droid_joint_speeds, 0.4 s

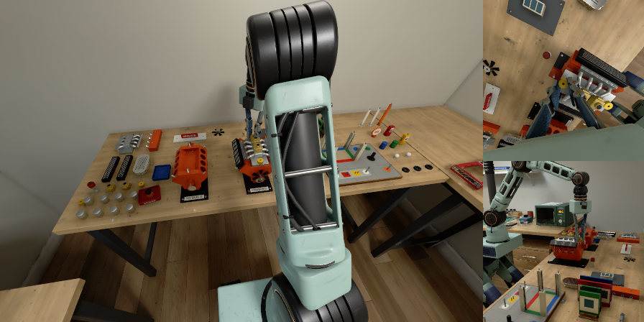R joints -12 30 -20 82 11 71 37, 568 -8 959, -2 1 -100, -72 -70 0, 19. Torso joints 255. Base. Camera -1 123 1393, 70 -11 -71, -15 -99 0

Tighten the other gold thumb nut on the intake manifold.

[-0.29, 0.06, -0.43, 0.02, 0.24, 0.02, 2.02, 0.92, 0.000, 0.000, 0.000, 0.000]
